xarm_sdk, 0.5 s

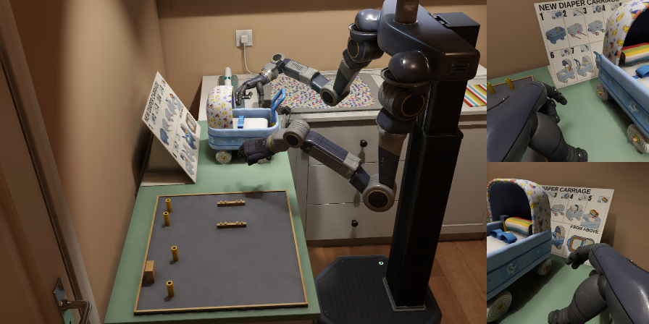R 479 -436 108, 15 64 -76, 94 15 31, 80, tips 15 -1 124, 23 94 125, 7 94 125, -10 40 66, -22 39 60. L 477 -11 115, 7 -55 -83, -99 4 -10, 55, tips 15 1 124, 15 -94 125, 6 -44 74, -10 -40 66, -21 -39 59. Base. Camera 509 1392 973, 0 -85 -53, -100 2 -3
right.set_servo_cartesian([479.0, -436.0, 107.9, 157.4, -35.1, 112.7])
right.set_gripper_position(706)
right.move_thumb(14.9, -0.6, 124.4)
right.move_index(23.3, 93.9, 125.4)
right.move_middle(6.6, 94.4, 125.3)
right.move_ring(-10.0, 40.4, 66.1)
right.move_little(-21.5, 39.3, 59.7)
left.set_servo_cartesian([476.5, -10.9, 115.2, -173.0, -32.7, -95.8])
left.set_gripper_position(486)
left.move_thumb(14.6, 0.8, 124.5)
left.move_index(14.6, -94.5, 125.2)
left.move_middle(6.3, -43.5, 74.0)
left.move_ring(-9.9, -39.8, 66.2)
left.move_little(-21.4, -39.2, 59.2)
base.move(0.0, 0.0, 0.0)

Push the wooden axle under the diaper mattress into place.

right.set_servo_cartesian([435.5, -473.1, 144.9, 143.1, -23.8, 129.8])
right.set_gripper_position(703)
right.move_thumb(15.0, -0.5, 124.4)
right.move_index(23.6, 94.4, 125.7)
right.move_middle(6.6, 94.5, 125.3)
right.move_ring(-10.0, 40.4, 65.4)
right.move_little(-21.6, 39.5, 60.0)
left.set_servo_cartesian([423.9, 35.3, 160.4, -169.3, -24.8, -97.3])
left.set_gripper_position(483)
left.move_thumb(15.6, 0.9, 124.3)
left.move_index(14.5, -93.6, 125.2)
left.move_middle(6.3, -43.5, 74.1)
left.move_ring(-9.9, -39.7, 66.4)
left.move_little(-21.2, -39.2, 58.9)
base.move(0.1, 0.0, 0.0)
